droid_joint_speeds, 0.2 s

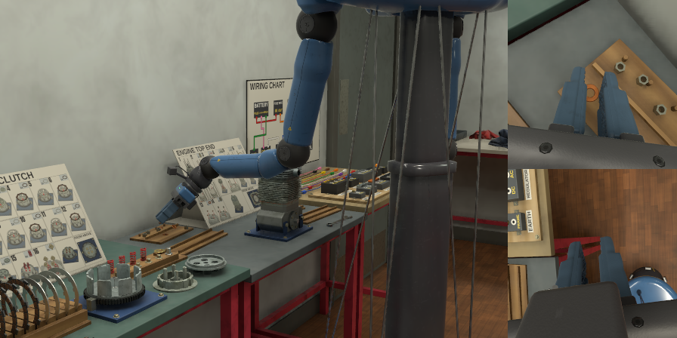R joints 32 -14 143 0 -98 20, 365 -389 1064, 44 -27 -86, -74 -65 -18, 17. L joints 31 6 77 -41 -57 -116, 436 569 858, 12 71 -70, 99 -17 -1, 17. Torso joints 783. Base. Camera -1507 1096 1349, 90 -39 -17, -40 -92 0

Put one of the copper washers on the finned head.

[-0.03, 0.01, -0.01, -0.02, 0.00, 0.02, 0.81, -0.29, -0.44, 1.02, 0.11, -0.38, -0.46, 0.91, 0.000, 0.000, 0.000, 0.00]
